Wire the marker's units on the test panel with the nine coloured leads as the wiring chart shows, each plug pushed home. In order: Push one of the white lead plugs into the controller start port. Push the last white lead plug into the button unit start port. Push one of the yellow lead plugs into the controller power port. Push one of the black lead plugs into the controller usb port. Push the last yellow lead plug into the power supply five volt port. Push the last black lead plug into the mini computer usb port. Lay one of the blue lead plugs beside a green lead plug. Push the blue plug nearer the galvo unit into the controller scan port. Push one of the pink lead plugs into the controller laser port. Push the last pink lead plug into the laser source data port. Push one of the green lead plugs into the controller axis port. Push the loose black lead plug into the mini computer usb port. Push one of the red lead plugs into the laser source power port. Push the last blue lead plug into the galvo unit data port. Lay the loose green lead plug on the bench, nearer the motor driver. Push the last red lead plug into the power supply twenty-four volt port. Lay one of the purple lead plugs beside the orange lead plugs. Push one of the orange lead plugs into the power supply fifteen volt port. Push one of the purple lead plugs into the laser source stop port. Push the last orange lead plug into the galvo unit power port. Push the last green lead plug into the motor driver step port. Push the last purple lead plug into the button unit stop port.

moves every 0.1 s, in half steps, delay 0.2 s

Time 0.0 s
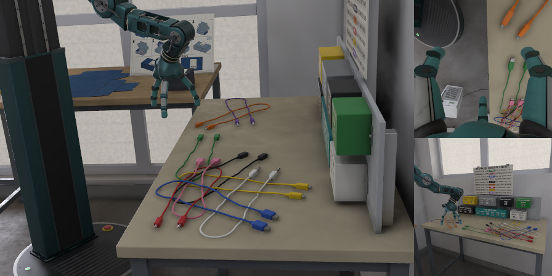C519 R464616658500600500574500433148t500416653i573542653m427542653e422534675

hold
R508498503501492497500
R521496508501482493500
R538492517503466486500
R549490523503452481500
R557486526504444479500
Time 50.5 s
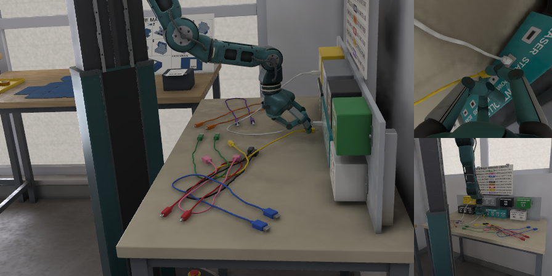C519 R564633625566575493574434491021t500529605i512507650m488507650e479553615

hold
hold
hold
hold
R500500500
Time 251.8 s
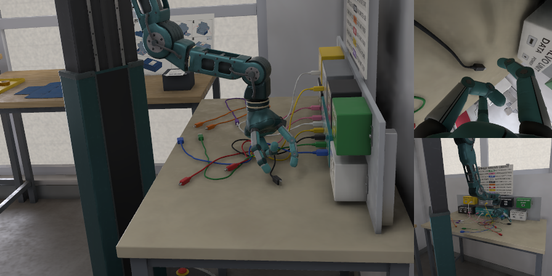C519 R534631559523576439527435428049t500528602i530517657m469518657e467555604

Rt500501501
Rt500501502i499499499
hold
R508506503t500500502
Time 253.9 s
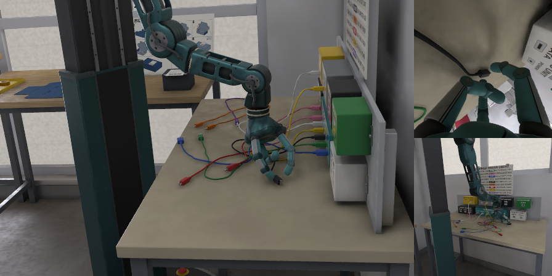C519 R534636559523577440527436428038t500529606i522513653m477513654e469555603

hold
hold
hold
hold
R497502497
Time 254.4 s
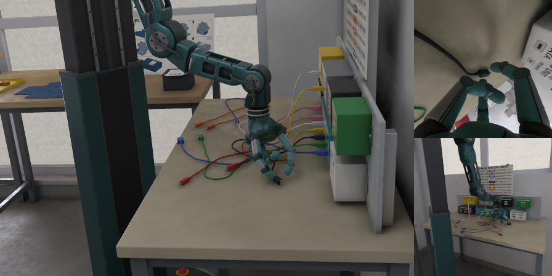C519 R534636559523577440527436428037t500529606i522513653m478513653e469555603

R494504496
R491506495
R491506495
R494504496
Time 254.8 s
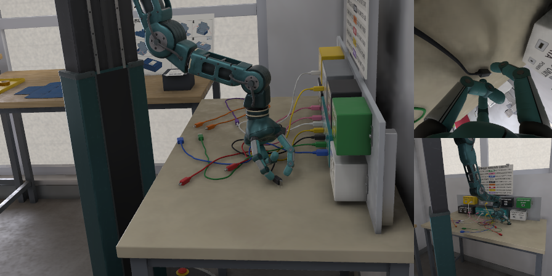C519 R533637558523577440527436428037t500529606i522513653m478513653e469555603

R497502497
hold
hold
hold
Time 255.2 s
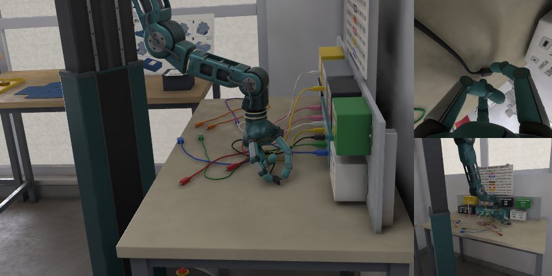C519 R532638557523577440527436428037t500529606i522513653m478513653e468555602

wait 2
Ri489494500m512493498
Ri483490493m517490492
Ri482490491m518490491
Ri482489488m517490489
Ri482490488m518490488
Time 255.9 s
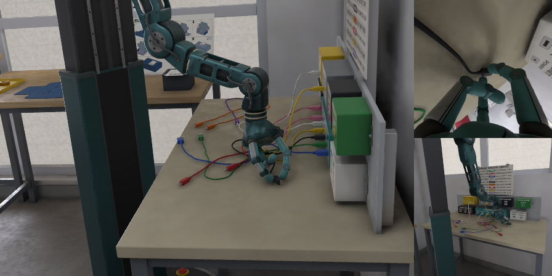C519 R532638557523577440527436428022t500529606i513508651m488507650e468555602

hold
Rm517490488
Rt500500499
Rt500500498
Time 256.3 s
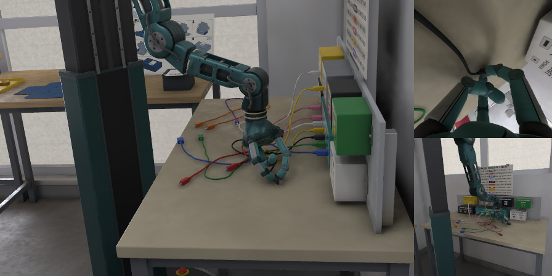C519 R532638557523577440527436428021t500529606i513507650m489506649e468555602

Ri482489488
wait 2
R498500501502500495500
R497500499505500487500
R495500498508500477500
R493500499510500472500
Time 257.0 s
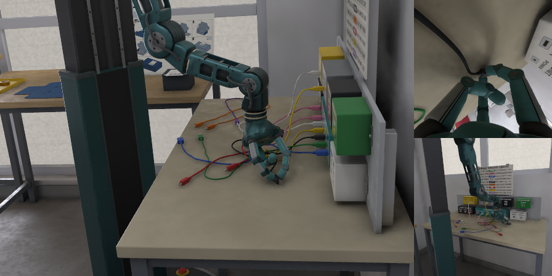C519 R532638557525577441526436427021t500529604i513507650m489506649e466555603

R492500497511500469500
R492500497510500467500
R493500499510500467500
R495500498511500469500
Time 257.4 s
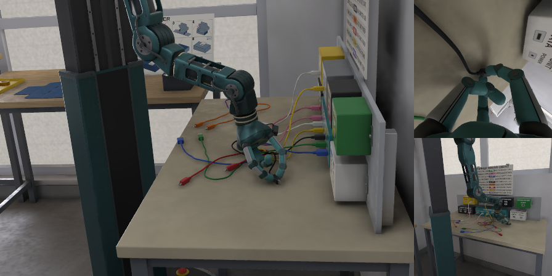C519 R531638557540575447513438423021t500529605i513507650m489506649e458557605

R497500497509500475500
R497502497506500482500
R497500499502500490500
hold
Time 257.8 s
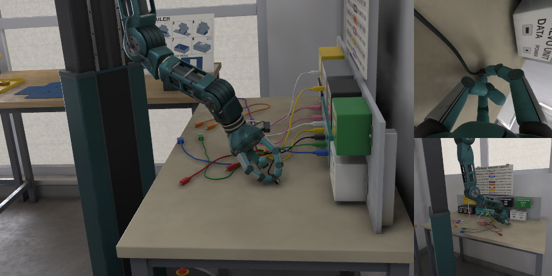C519 R531638557554569452501442419021t500529604i513507650m489506649e454557607

hold
hold
Rt500500502i499500500m500500497
Rt500499500m491505498
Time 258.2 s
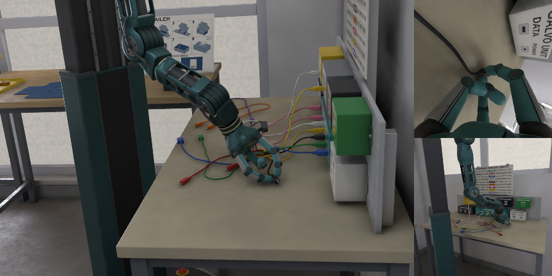C519 R530637557556567452499443418021t500529605i513507650m489506649e453557607

Rt500500499m491505498
Rt500500499m491505498
Rm491505500
Rt500500501m497502504
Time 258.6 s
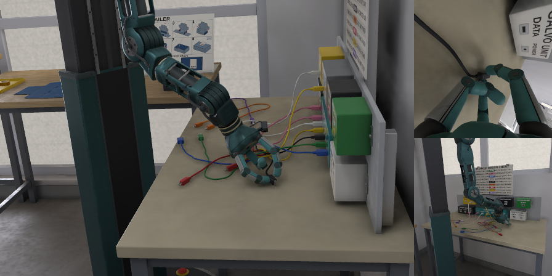C519 R530637557556567452499443418027t500529604i512507651m481511646e453557607

Rm502499504
Rt500500502m504497503
Rm503498503
hold
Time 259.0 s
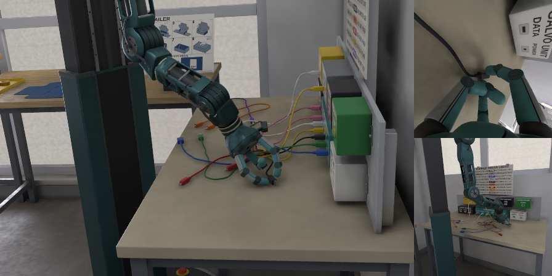C519 R530637557556567452499443418029t500529606i512507651m479512650e453557607

Rm500500502
R500502500m499500502
Rm498501502
hold
R502502499m496502502
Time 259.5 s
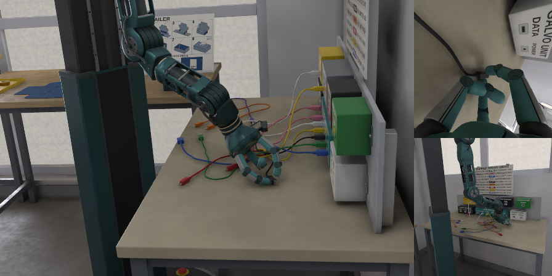C519 R530637557556567452499443418027t500529607i512507651m481511653e453557607

R502492499m495503501
R501480502500500504500
R500478504494498522500m498501499
R499482507487498540500m502499499
R498484505482500549500m503498499
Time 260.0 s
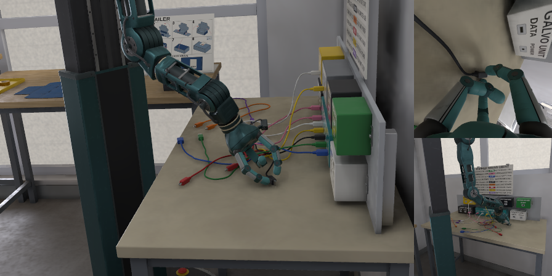C519 R530635557554569452501442418030t500529607i512507651m476514654e452557608

R496486506482502549500
R498490505486502539500
R500494504490500528500
R499496503495500515500
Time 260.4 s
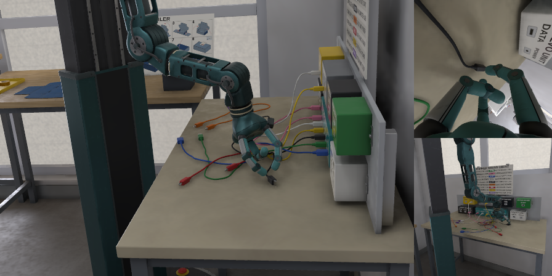C519 R529632558530576443522436426028t500529607i512507651m479512653e460557606

hold
hold
hold
Ri509505502m499501500
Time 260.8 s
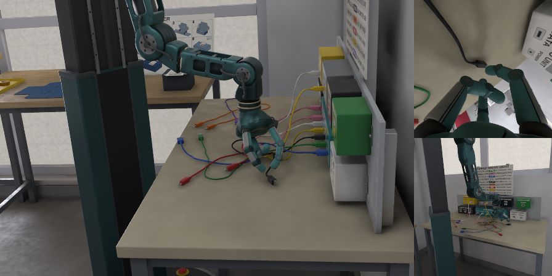C519 R528631558523577440527436428028t500529607i512507651m479512653e462556605

Ri510506502
hold
hold
hold
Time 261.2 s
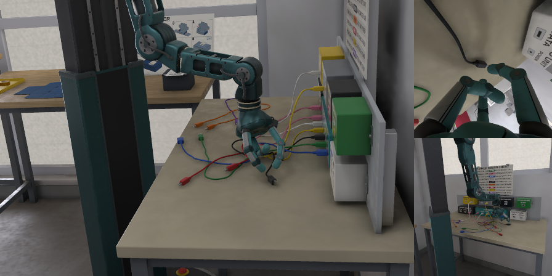C519 R528631558523577440527436428035t500529607i520511652m478513653e462556605

hold
hold
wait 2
R497490523500496500500
R495478550500492500500
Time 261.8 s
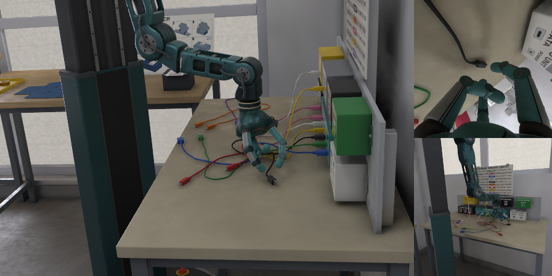C519 R528631558523577440527436428037t500529607i522513653m478513653e462556605

R494464583500486500500
R494458605498482501500
R493458616498482501500
R492462619500482500500
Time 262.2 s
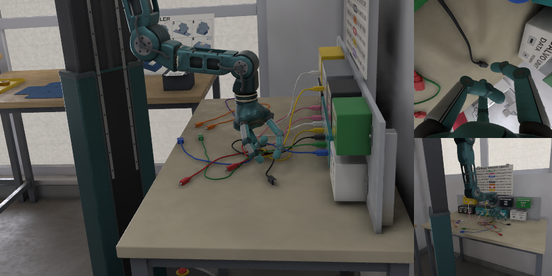C519 R528626571527577442533436430037t500529607i522513653m478513653e454557610

R494466618502480499500
R494468620502480499500
R495470622500480500500
R495470622500480500500
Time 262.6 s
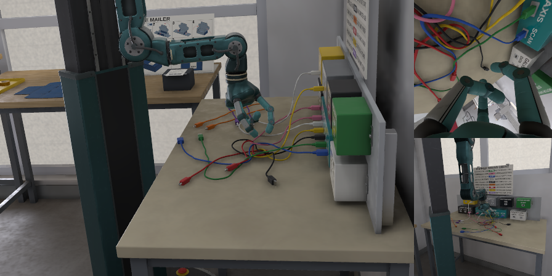C519 R526618596535577446542436436037t500529607i522513653m478513653e447557611

R496472623501480502500
R499474624503480501500
R500476624503480501500
R500476624502480499500
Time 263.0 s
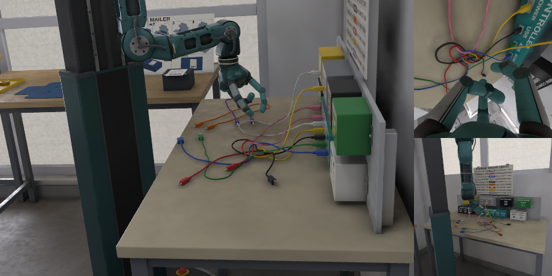C519 R524611622542576451551435443037t500529607i522513653m478513653e450557612

R500478624500478500500
R501478626501478502500
R501478626501480502500
R501478619503480501500
